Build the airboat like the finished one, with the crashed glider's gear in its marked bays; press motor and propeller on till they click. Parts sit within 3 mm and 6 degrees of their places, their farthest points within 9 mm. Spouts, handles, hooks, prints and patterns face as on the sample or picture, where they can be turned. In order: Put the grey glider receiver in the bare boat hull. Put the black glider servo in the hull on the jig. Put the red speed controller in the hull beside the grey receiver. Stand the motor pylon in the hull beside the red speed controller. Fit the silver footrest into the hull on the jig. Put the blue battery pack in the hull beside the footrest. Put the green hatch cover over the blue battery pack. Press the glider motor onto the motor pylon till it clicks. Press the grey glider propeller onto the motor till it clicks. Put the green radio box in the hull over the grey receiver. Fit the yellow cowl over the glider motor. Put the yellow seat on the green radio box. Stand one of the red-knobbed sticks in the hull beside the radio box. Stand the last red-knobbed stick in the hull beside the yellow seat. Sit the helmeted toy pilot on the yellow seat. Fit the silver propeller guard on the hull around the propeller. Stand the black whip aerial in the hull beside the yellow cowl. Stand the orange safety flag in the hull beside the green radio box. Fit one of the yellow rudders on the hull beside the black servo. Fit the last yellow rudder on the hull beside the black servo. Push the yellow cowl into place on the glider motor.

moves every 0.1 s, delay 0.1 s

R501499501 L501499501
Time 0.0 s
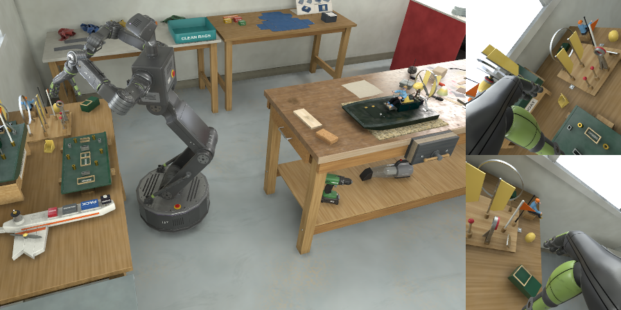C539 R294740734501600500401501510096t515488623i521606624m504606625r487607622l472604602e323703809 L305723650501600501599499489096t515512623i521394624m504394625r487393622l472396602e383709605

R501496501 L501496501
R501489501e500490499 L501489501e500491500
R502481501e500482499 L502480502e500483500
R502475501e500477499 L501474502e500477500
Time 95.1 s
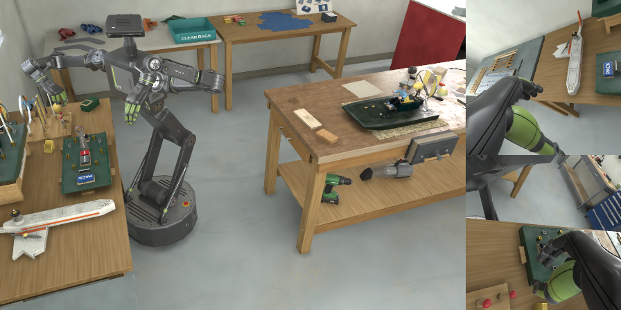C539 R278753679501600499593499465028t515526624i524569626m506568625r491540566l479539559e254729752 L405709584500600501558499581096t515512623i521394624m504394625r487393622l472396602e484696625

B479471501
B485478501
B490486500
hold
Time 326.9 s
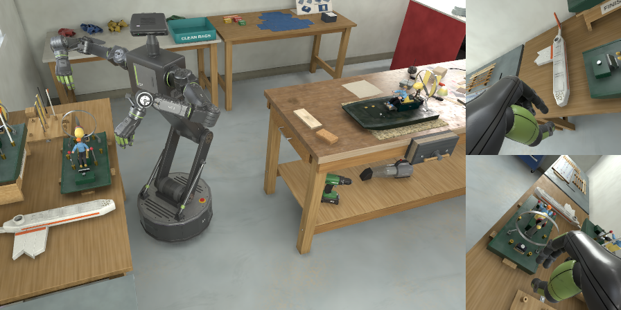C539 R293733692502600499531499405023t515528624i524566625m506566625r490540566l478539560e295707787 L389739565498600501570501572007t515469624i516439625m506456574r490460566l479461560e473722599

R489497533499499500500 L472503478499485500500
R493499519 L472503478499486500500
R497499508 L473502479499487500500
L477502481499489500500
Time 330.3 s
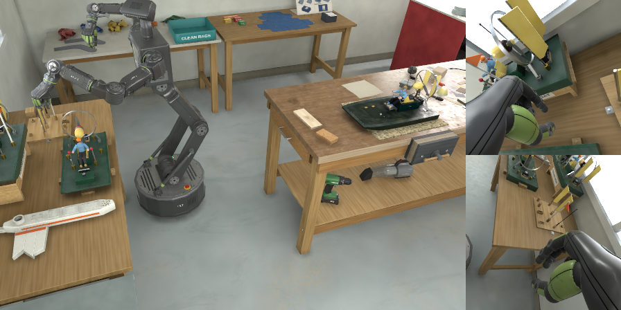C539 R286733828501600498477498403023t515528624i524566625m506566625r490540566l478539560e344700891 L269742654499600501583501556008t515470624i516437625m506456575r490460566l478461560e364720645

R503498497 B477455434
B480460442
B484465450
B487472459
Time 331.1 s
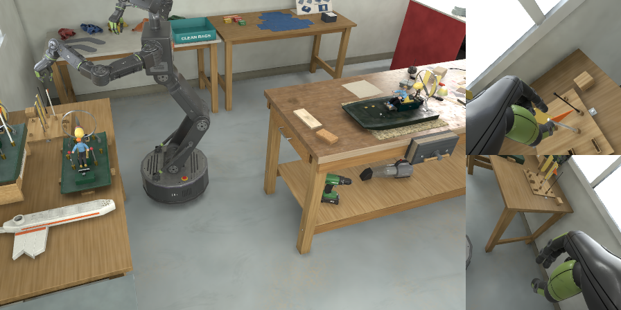C539 R309733883500600498452498412023t515528624i524566625m506566625r490540566l478539560e386701932 L246742720499600501595501532008t515470624i516437625m506456575r490460566l478461560e333721691

hold
hold
hold
hold
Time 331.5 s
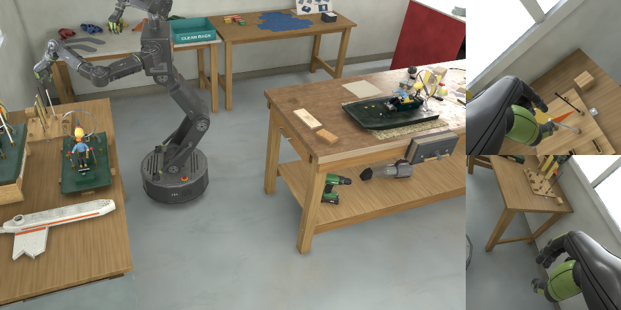C539 R309733881501600498452499412023t515528624i524566625m506566625r490540566l478539560e386701932 L246742719499600502595501532008t515470624i516437625m506456575r490460566l478461560e333721691

hold
hold
hold
L492500498
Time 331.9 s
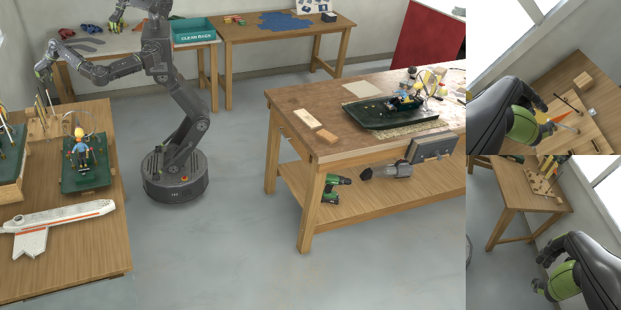C539 R309733882500600498452498412023t515528624i524566625m506566625r490540566l478539560e386700932 L246742720499600501595501532008t515470624i516437625m506456575r490460566l478461560e333720691

L482500498
L473500499
L468501499500500499500
L474505499
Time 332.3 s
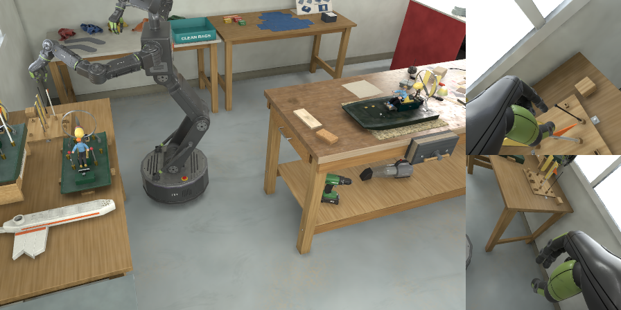C539 R309733882500600498452499412023t515528624i524566625m506566625r490540566l478539560e386700932 L237742719499600502595500532008t515470624i516437625m506456575r490460566l478461560e329720696

L484509499
L494507498
hold
hold
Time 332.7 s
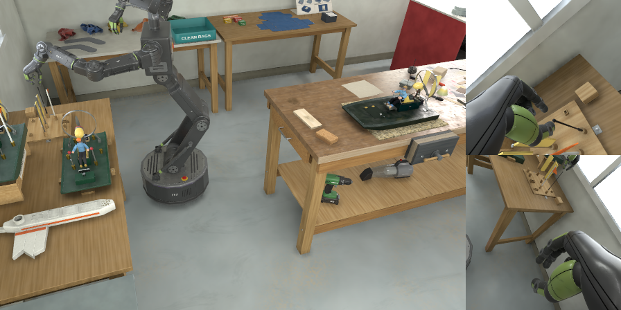C539 R309733882500600498452499412023t515528624i524566625m506566625r490540566l478539560e386700932 L231745719500600502595499532008t515470624i516437625m506456575r490460566l478460560e324719703

hold
L500505499
L500511499
L501515499
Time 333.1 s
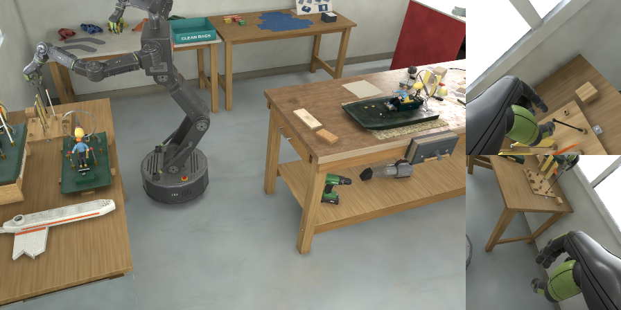C539 R309733882500600498452499412023t515528624i524566625m506566625r490540566l478539560e386700932 L230747719500600502595500532008t515470624i516437625m506456575r490460566l478461560e324720703

L502514499
L502512499
L501508499500500501500
L501504499
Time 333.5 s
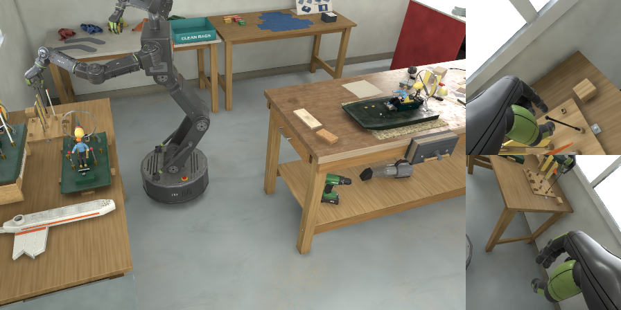C539 R309733882501600498452499412023t515528624i524566625m506566625r490540566l478539560e386700932 L230753719500600502595500532008t515470624i516437625m506456575r490460566l478460560e325723702

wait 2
L502499500
L502499500501500499500t500496499i500504499m500500498r500500499l501500499
Lt500496500i500504500m500500499r501500500l501500500
Lt500496500m500500501
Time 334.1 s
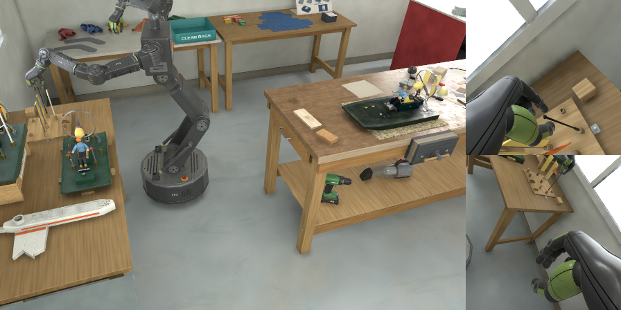C539 R309733882500600498452499412023t515528624i524566625m506566625r490540566l478539560e386700932 L231754719500600502595500532007t515469624i516438625m506456574r490460566l478460560e325724702

Lt500497501i500503501m500500501
Lt500497500i501504500
Lt500496500i501505500
Lt500495500i501505500
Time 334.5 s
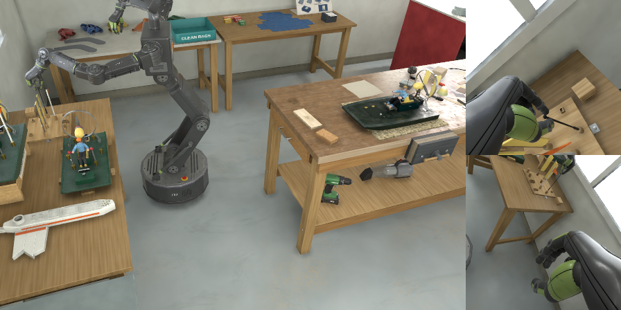C539 R309733882500600498452499412023t515528624i524566625m506566625r490540566l478539560e386700932 L231754719500600502595499532000t515464625i516442626m506456574r491460566l479461560e325724702

Li500505500
Lt500499500i500503500
Lt500495498i501506498m500500498r499500498l500500499
Lm500500497r499500497l500500497
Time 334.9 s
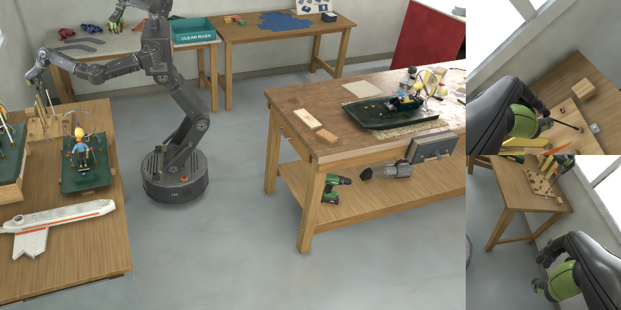C539 R309733882500600498452499412023t515528624i524566625m506566625r490540566l478539560e386700932 L231754719500600502595499532000t515462625i516446626m506456574r491460566l479461560e325724702

Lt500492498i501507498m500500497
Lt501492498m500500497r500500497l500500498
Lm500500497r500500497l500500498
Lt501493498m500500497
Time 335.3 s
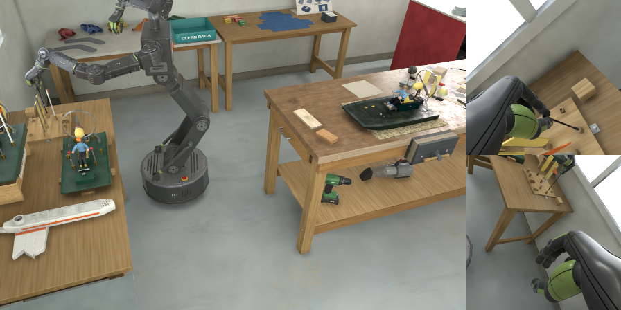C539 R309733882501600498452499412023t515528624i524566625m506566625r490540566l478539560e386700932 L231754719500600502595499532000t515461625i516446626m506456571r490460563l479460557e325724702

hold
Lr500499499l500499499
L502498499
L502491499
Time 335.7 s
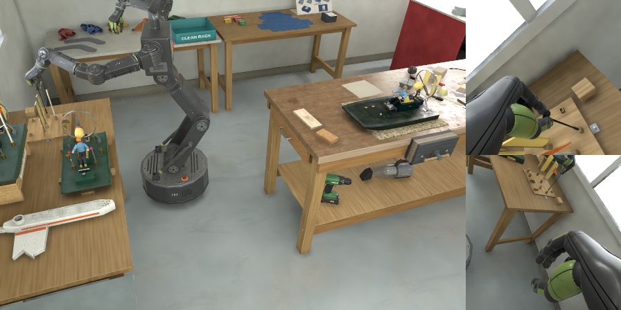C539 R309733882500600498452499412023t515528624i524566625m506566625r490540566l478539560e386700932 L231754719500600502595499532000t515461625i516447626m506456568r490460561l478460555e325724702

L501484498
L501480499
L503479497
L510481489e506490491
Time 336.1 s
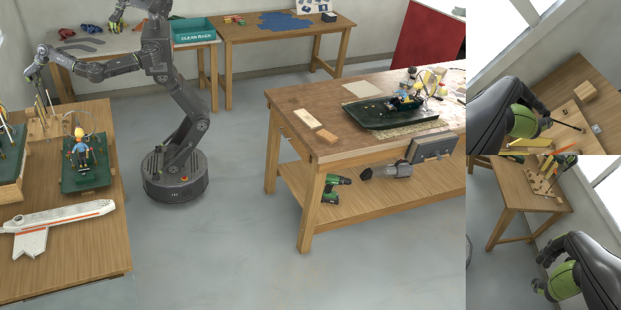C539 R309733882501600498452499412023t515528624i524566625m506566625r490540566l478539560e386700932 L231747719500600503595499532000t515461625i516447626m506456568r490459560l478459555e324721702

L519486477
L529492464
L535498455
L536500450500500500500
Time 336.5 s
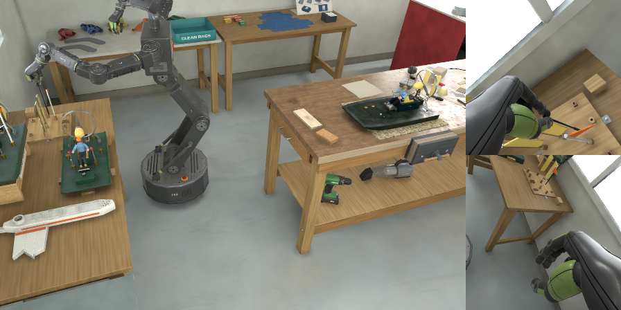C539 R309733882501600498452498412023t515528624i524566625m506566625r490540566l478539560e386700932 L239743708500600502595500532000t515461625i516447626m506456568r490459560l478459555e330719694

L536499449
L534498449
L533497448e535498476
L533495448500499500500e535496479
